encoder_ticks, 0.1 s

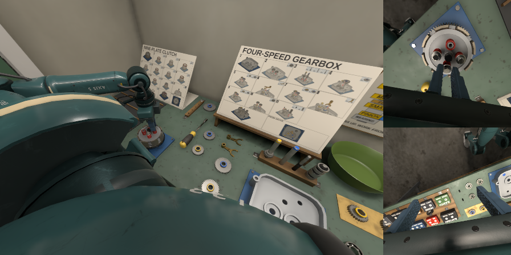R joints 119 -11 64 118 49 101 62, 190 -453 352, 0 0 -100, 0 100 0, 110. L joints 92 110 -98 131 -94 86 161, 247 437 98, 0 0 -100, 65 76 0, 16. Torso joints 403. Base. Head 44 46. Camera 87 56 487, 50 48 -72, 69 -72 0
3401,1924,2773,3392,2609,3195,2752,110,3099,3304,936,3542,976,3030,3878,16,403,0,0,2048,2548,2574

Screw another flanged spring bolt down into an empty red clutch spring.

3401,1924,2773,3392,2609,3196,2751,110,3096,3304,938,3542,976,3030,3909,16,403,0,0,2048,2548,2574
